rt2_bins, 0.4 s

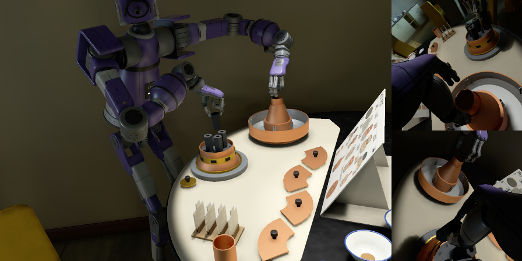R 304 113 196, 0 1 -100, 53 85 1, 13, tips 15 26 124, 15 64 125, 6 44 64, -10 42 57. L 395 404 212, 0 0 -100, -34 94 0, 65, tips 15 -7 125, 23 -87 125, 6 -87 125, -10 -40 66. Base. Camera 1248 -812 712, -70 60 -40, 69 71 -14

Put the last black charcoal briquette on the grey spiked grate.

0 144 90 124 128 129 103 255 128 128 128 128 128 128 128 128 128 128 128 128 128 128 128 128 128 128 81 128 128 128 128 128 128 128 128 128 128 128 128 128 128 128
